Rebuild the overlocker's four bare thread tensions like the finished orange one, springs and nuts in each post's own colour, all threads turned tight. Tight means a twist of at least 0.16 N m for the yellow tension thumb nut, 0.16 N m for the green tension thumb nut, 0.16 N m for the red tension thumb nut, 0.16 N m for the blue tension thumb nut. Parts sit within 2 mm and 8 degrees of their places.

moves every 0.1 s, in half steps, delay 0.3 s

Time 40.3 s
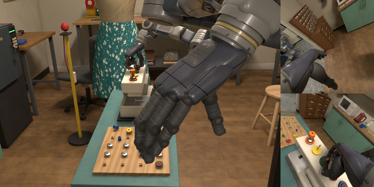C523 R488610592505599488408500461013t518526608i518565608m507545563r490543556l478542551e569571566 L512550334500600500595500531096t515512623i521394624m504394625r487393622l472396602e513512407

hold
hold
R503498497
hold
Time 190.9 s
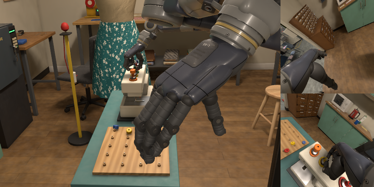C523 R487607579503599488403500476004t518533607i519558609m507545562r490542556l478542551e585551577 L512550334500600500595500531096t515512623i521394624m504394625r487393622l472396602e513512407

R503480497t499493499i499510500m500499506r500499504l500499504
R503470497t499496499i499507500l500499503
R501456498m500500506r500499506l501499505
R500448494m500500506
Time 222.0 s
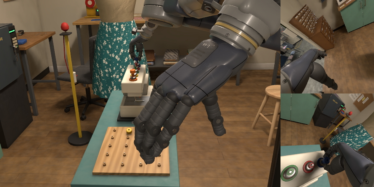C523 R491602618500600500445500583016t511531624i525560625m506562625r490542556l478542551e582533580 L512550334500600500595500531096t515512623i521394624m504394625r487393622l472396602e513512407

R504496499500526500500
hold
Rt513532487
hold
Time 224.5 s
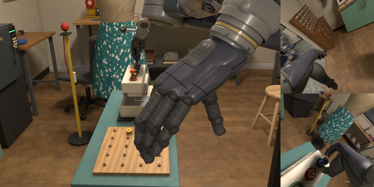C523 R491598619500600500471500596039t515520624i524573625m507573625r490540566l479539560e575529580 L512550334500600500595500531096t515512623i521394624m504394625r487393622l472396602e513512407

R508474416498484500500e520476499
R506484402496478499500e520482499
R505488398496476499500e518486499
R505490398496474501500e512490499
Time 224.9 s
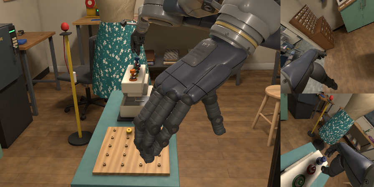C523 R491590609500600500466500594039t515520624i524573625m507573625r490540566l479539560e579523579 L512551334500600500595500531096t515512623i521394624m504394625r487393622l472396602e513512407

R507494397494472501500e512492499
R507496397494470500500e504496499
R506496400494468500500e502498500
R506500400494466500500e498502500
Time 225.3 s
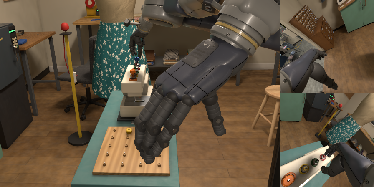C523 R492588584500600496446503584039t515520624i524573625m507573625r490540566l479539560e583520579 L512550334500600500595500531096t515512623i521394624m504394625r487393622l472396602e513512407

R506506400494464500500e494506501
R506514400494464500500e486512501
R507524403494466500500e482518502
R506534408494466501500e480526503
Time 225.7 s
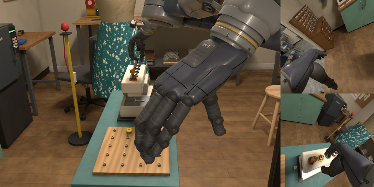C523 R493588565502600493429506570039t515520624i524573625m507573625r490540566l479539560e583520579 L512550334500600500595500531096t515512623i521394624m504394625r487393622l472396602e513512407

R505546414494466501500e478534503
R504562425494466500500e471544501
R503576439494466500500e476552502
R503586456494468501500e487556499
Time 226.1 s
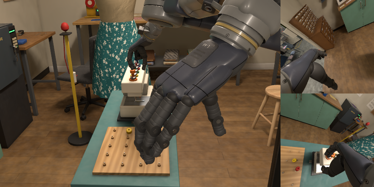C523 R494596542504599489412508546039t515520624i524573625m507573625r490540566l479539560e579526580 L512551334500600500595500531096t515512623i521394624m504394625r487393622l472396602e513512407

R503594472494470501500e491556496
R503596481496472501500e490554494
R502598485496474501500e488552493
R501600487496476501500e483550490
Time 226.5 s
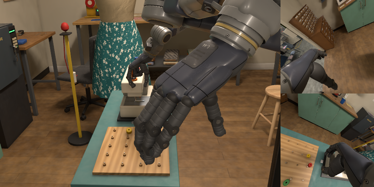C523 R494612532507599487404510525039t515520624i524573625m507573625r490540566l479539560e575537579 L512550334500600500595500531096t515512623i521394624m504394625r487393622l472396602e513512407

R501600489496478501500e478548487
R501590489498482500500e480546486
R502574493499490502500e484542485
R503554497499496502500e491534488
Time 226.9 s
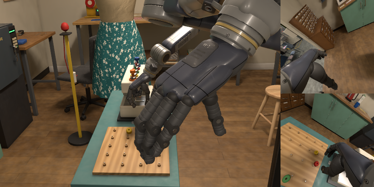C523 R494634529510598485401511506039t515520624i524573625m507573625r490540566l479539560e571548577 L512550334500600500595500531096t515512623i521394624m504394625r487393622l472396602e513512407

R504536499e496526491
R502520500500500500500e494516493
Re497508497
R502500500
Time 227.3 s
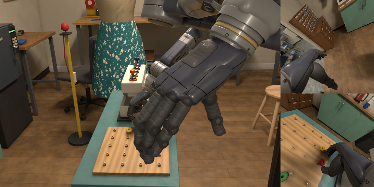C523 R494650528510598485401510498039t515520624i524573625m507573625r490540566l479539560e569555575 L512550334500600500595500531096t515512623i521394624m504394625r487393622l472396602e513512407

hold
hold
hold
hold
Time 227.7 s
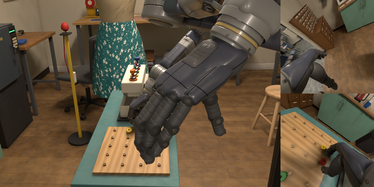C523 R494651528510598485401510498039t515520624i524573625m507573625r490540566l479539560e569556574 L512550334500600500595500531096t515512623i521394624m504394625r487393622l472396602e513512407

R500498500
hold
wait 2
R503514497t500505500i500495500m500495500
R505526497
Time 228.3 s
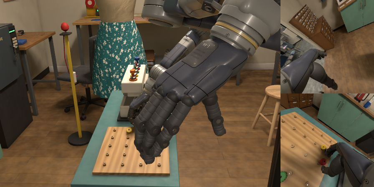C523 R494651528510598485401510498039t515520624i524573625m507573625r490540566l479539560e569556574 L512550334500600500595500531096t515512623i521394624m504394625r487393622l472396602e513512407

R505518497t500505500i500494500m500495500
Rt500504500i500495500m500494500
Rt500504500i500495500m500495500
R501498498t500504500i500494500m500494500
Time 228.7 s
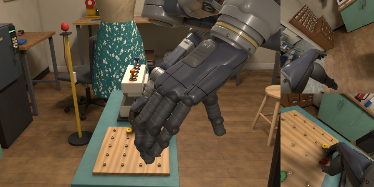C523 R494655527510598485401510498029t515524624i524568625m507569625r490540566l479539560e569559573 L512550334500600500595500531096t515512623i521394624m504394625r487393622l472396602e513512407

Rt500504500i500494500m500494500
Rt500501500i500499500m500499500
Rt501507498i499497498m499497498r500500499l500500499
Rt502514496i498494498m499495497r500500497l500500497
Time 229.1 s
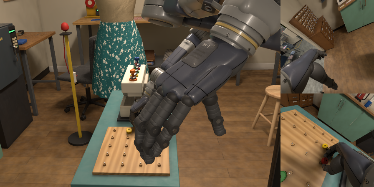C523 R494655527510598485401510498021t515527625i524563626m507562626r490540566l479539560e570559573 L512550334500600500595500531096t515512623i521394624m504394625r487393622l472396602e513512407

R502494500t502518494i498491497m499492496l501500497
R502488500t502517495r500500497
R502478500i499490497m500492497r500500497l501501497
R502466501t501516495
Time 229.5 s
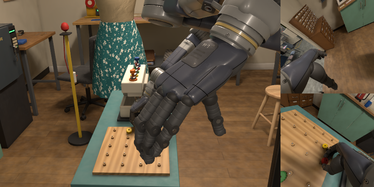C523 R494655527510598485401510498018t515529624i524563626m506562625r490540563l479539557e569559573 L512550334500600500595500531096t515512623i521394624m504394625r487393622l472396602e513512407

R501446504r500500497l500500498
R502428508r500500497l500500498e498440517
R501412514502500501500e501424518
R499400521505502503500e504412517
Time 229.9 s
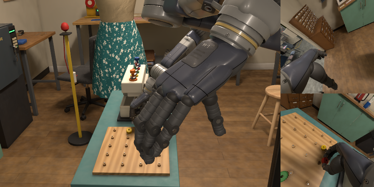C523 R494645528510598485401510498018t515529624i524562625m506561625r491540560l479539554e570554576 L512550334500600500595500531096t515512623i521394624m504394625r487393622l472396602e513512407

R500396525r499501499l500501499
R501394527502502501500
R501396529505502503500
R501400535505502503500t500516495r500501499l500501499
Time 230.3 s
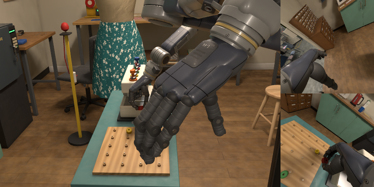C523 R494626532508599487400509500018t515529624i524562625m506561625r490540558l479540553e572535579 L512551334500600500595500531096t515512623i521394624m504394625r487393622l472396602e513512407

R499406546505502503500
R498412558505502503500e543444491
R497424571505502503500r500502499e553480497
R496438583504504501500e550508502
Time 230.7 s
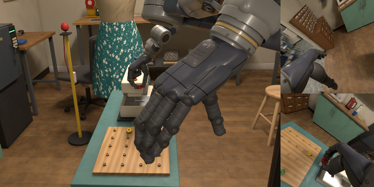C523 R493602542506599491400506502018t515529624i524562625m506562625r490541557l478541551e578515578 L512550334500600500595500531096t515512623i521394624m504394625r487393622l472396602e513512407

R495456594505504503500e540518502
R496470600e530522503
R495482604505502503500e524528504
R495490604505502503500e512534505
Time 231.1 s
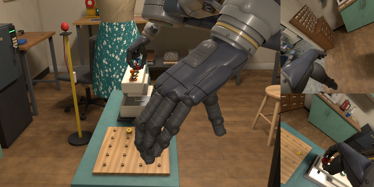C523 R492591559504600494400504505018t514529624i524562625m506562625r490543556l478542551e589514578 L512550334500600500595500531096t515512623i521394624m504394625r487393622l472396602e513512407

R495498604505502503500e501536506
R493500605505502503500e498548507
R493504605505502503500e487548505
R496510600505502503500 Le500500502
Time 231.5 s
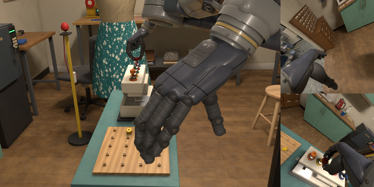C523 R491589582502600497400502506018t514529624i524562625m506562625r490543556l478542551e592521579 L512550334500600500595500531096t515512623i521394624m504394625r487393622l472396602e513512407

R498520573
R501528543
R500530516
R501518504
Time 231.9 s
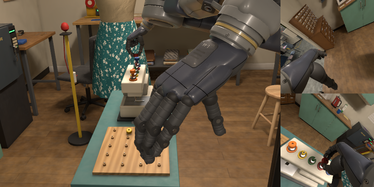C523 R490591603500600499400500507018t514529624i524562625m506562625r490543556l478542551e589529580 L512550334500600500595500531096t515512623i521394624m504394625r487393622l472396602e513512407

R501510498
R503502497
hold
hold
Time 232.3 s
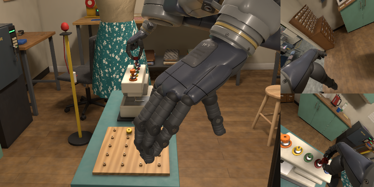C523 R489596605500600499400500507018t514529624i524562625m506562625r490543556l478542551e588534580 L512550334500600500595500531096t515512623i521394624m504394625r487393622l472396602e513512407

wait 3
R503496495
hold
Rt502516495m500493497
hold
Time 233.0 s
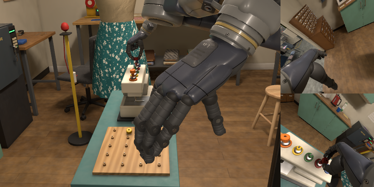C523 R489596605500600500400500507018t514529624i524562625m506562625r490543556l478542551e588533580 L512550334500600500595500531096t515512623i521394624m504394625r487393622l472396602e513512407

hold
R501500498505500503500
R503500497515502509500
R505498497517502508500
hold
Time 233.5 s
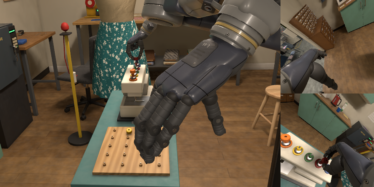C523 R489596605499600501400499507018t515529624i524562625m507562625r490543556l478542551e589533580 L512550334500600500595500531096t515512623i521394624m504394625r487393622l472396602e513512407

R501500498
R500506498
R501510498
R503508497
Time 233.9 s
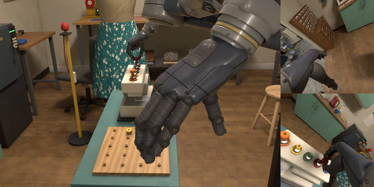C523 R490596605496600508400495508018t515529624i524562625m507562625r490543556l478542551e591532580 L512550334500600500595500531096t515512623i521394624m504394625r487393622l472396602e513512407

R503506497i498490496
R501506498
R501504498
hold
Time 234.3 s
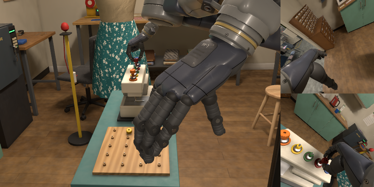C523 R490599605496600508400495508018t515529624i524562625m507562625r490543556l478542551e591534580 L512550334500600500595500531096t515512623i521394624m504394625r487393622l472396602e513512407

hold
hold
R502500501491500496500t501514497i498492498m500495499
R500498502483498492500t501505499i499497499m500498499
R502500500488498493500t500499500i500501500m500501500
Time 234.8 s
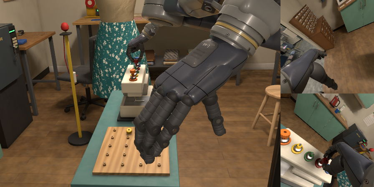C523 R489599605496600508400495508018t515529624i524562625m507561625r490543556l478542551e591534580 L512550334500600500595500531096t515512623i521394624m504394625r487393622l472396602e513512407

R505502495495500497500t500498500i500502500m500502500
R513502478t500497500i500503500m500503500
R522500466m500502500
R519498487t500500499
